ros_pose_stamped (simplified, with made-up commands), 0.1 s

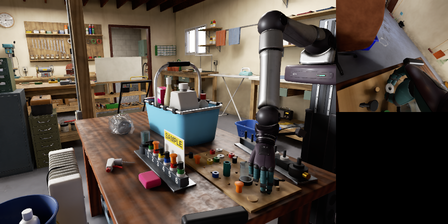R 592 204 25, 0 1 -100, 81 59 1, 24, tips 15 23 125, 24 61 126, 7 63 126, -10 40 66, -22 39 59. Base. Camera 1166 652 435, -44 -87 -22, -89 45 -3
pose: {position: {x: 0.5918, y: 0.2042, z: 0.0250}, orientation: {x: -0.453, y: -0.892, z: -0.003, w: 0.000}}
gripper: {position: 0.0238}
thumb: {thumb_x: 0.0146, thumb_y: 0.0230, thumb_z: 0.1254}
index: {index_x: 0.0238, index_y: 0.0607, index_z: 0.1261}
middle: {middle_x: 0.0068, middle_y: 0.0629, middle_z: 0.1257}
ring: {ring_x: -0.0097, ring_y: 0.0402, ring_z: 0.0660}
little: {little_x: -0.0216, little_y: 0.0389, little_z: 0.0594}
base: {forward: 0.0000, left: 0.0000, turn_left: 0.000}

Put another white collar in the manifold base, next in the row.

pose: {position: {x: 0.5893, y: 0.2026, z: 0.0479}, orientation: {x: -0.453, y: -0.892, z: -0.005, w: -0.001}}
gripper: {position: 0.0088}
thumb: {thumb_x: 0.0156, thumb_y: 0.0330, thumb_z: 0.1224}
index: {index_x: 0.0228, index_y: 0.0587, index_z: 0.1241}
middle: {middle_x: 0.0058, middle_y: 0.0599, middle_z: 0.1237}
ring: {ring_x: -0.0097, ring_y: 0.0402, ring_z: 0.0659}
little: {little_x: -0.0212, little_y: 0.0389, little_z: 0.0587}
